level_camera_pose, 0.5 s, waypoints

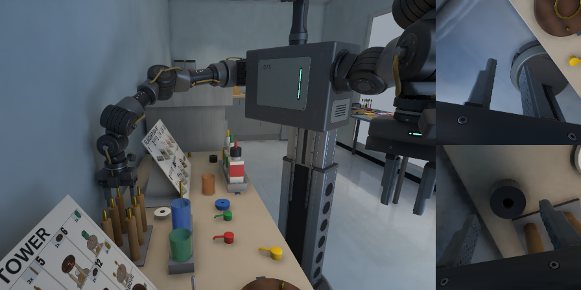R -325 411 695, 0 100 0, 100 0 0, 70. L 276 183 312, 0 100 0, -69 0 72, 28. Base. Camera 486, 0 29 96, 100 1 0
R419603424500600500600500500070 L569546328500600500431500572028 B500500500

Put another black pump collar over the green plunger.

R419616424500600500600500500070
